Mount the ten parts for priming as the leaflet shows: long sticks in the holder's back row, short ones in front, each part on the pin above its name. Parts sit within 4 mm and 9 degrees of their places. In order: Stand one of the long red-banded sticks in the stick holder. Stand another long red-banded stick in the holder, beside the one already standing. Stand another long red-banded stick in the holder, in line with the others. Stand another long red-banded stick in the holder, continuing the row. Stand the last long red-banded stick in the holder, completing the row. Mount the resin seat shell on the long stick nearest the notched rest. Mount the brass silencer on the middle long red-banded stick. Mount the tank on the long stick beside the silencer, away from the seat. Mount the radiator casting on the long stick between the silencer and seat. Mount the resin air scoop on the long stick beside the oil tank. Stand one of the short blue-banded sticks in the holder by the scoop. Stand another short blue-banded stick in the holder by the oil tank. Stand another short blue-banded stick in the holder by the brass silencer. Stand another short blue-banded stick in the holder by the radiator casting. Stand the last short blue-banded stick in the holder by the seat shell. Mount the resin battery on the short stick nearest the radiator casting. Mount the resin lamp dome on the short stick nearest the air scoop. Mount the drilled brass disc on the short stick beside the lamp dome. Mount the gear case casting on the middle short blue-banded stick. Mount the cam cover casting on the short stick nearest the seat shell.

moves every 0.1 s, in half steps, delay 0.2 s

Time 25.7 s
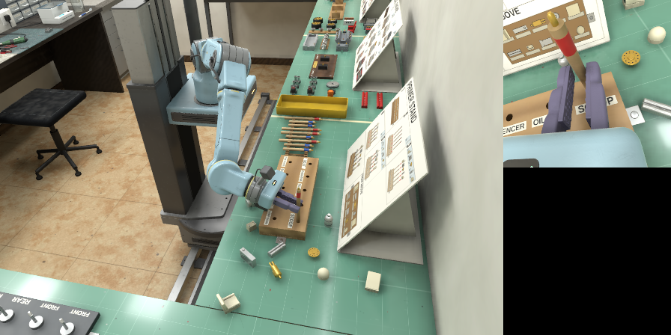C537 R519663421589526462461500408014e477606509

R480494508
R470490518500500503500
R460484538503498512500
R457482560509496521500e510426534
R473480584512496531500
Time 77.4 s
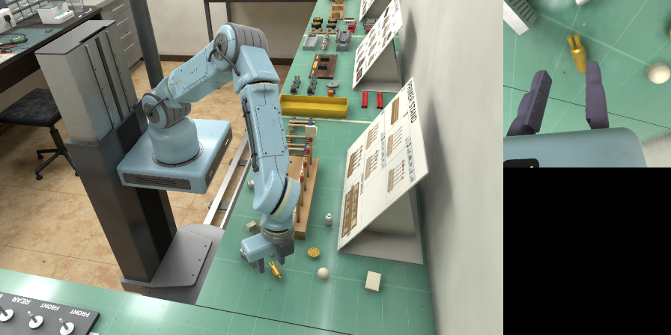C537 R504675390500600500590500543039e488575454

hold
R502500501
hold
R502500501
R500500503
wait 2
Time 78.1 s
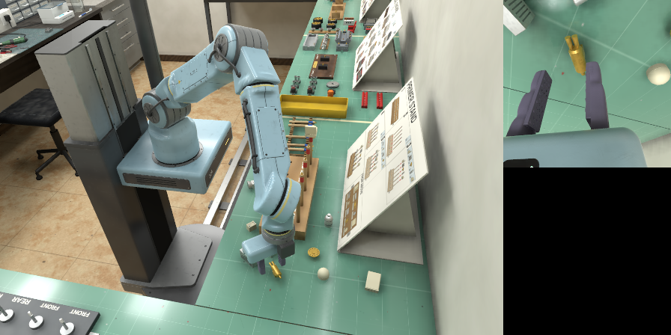C537 R505675390500600500590500544039e489576453

hold
R500502500500500500484
R500506500
R500514500500502500500
R498520499
R498522499
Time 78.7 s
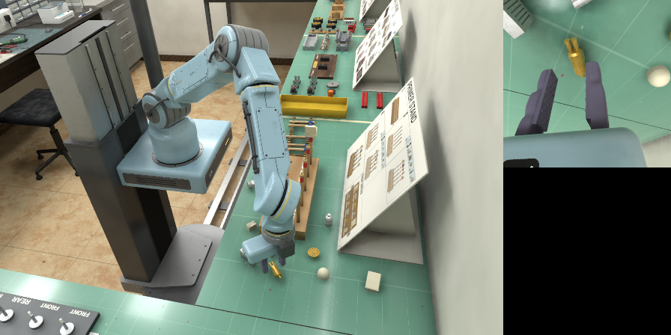C537 R505676390500600500590500544026e489576453

R500520500
R500516500
R500510500
hold
hold
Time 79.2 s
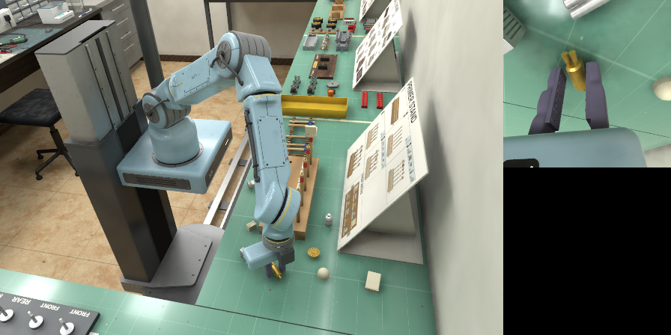C537 R505681390500600500590500543023e490579452

hold
R497500498500500500477
hold
R497500498
hold
hold
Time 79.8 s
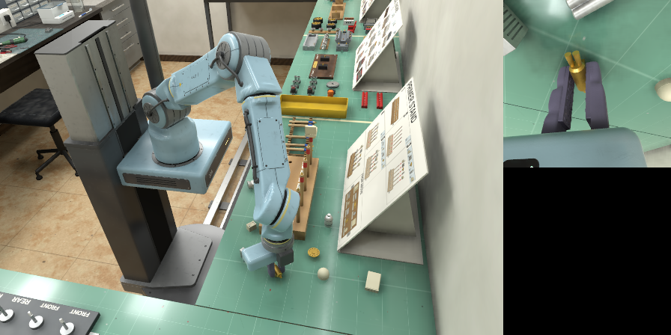C537 R504682390500600500590500543013e490579451

hold
hold
hold
R499484502500498500500
R500462507500492500500
R497436528500468500500
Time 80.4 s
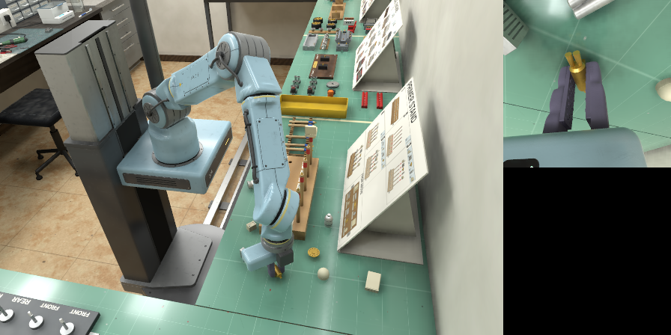C537 R504682390500600500590500543012e489579451

R494418550500442500500
R495414565500424500500
R499418573502412501500
R505426575502406501500
R507434575500404500500
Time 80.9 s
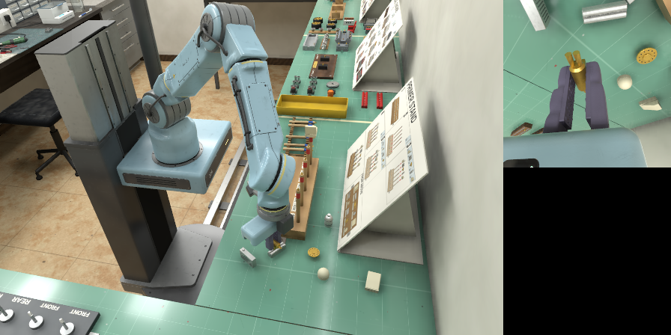C537 R503664399501600499567500575012e481563460

R512440575500402500500
R516444576500404500500
R524450579502404501500
R530456584502404501500
R540466588500404500500
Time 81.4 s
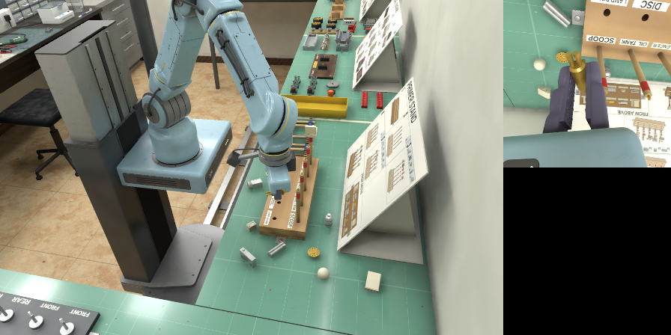C537 R506646420500600499480501598012e466547474

R548476590500406500500
R556494590500414500500e506494529
R557510578501430498500e521504518
R543522553503450500500
R522526524500474500500
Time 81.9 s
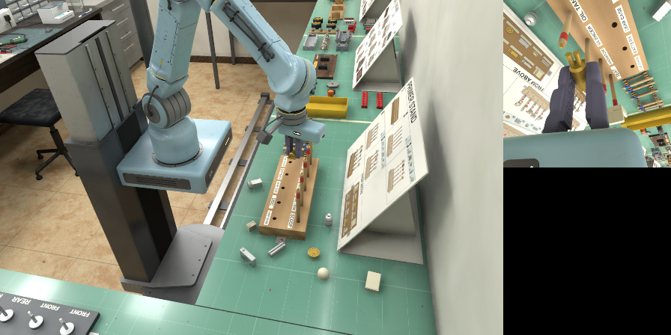C537 R517638444500600499412500547012e461542484

R507518508500490500500
hold
R500498500
hold
hold
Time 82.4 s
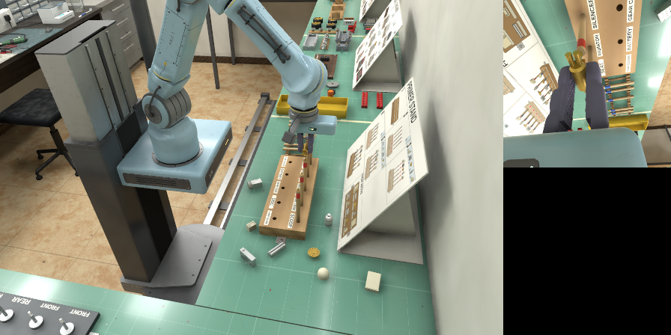C537 R523643452500600500403500522012e465543484

hold
R500500497
hold
R498500499
hold
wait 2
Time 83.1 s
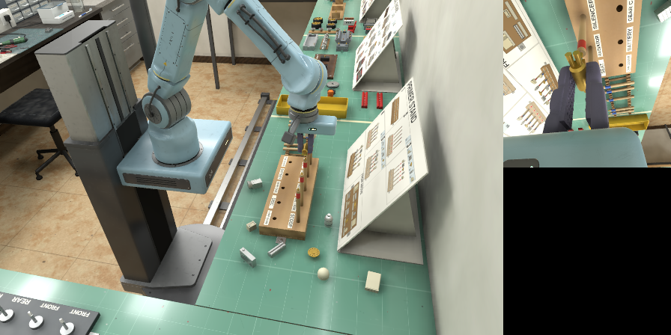C537 R523642452500600500403500523012e465543484

R500508500
R500516500500500503500
R500520500
R500518500
R498514499
R500510497
